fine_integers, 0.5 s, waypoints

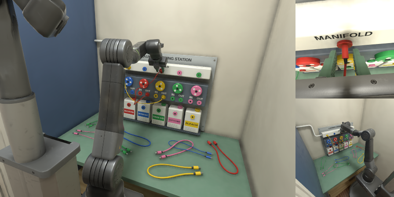R 732 -6 459, 71 -1 -70, -1 -100 0, 30. Base. Camera -345 -300 663, 89 31 -35, 34 -94 4
73182,-630,45918,28945,-171,12160,3037,0,0,0

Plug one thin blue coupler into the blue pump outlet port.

67344,-6392,47437,28503,-2237,11597,2537,0,14,1
